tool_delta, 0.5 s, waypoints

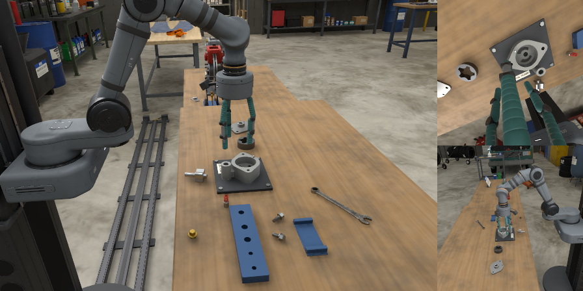R 35 435 882, -1 100 0, 35 0 -94, 74. Base. Camera 525, -1 46 89, 100 3 0

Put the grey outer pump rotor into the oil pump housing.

R589402526500502492500 B500500500
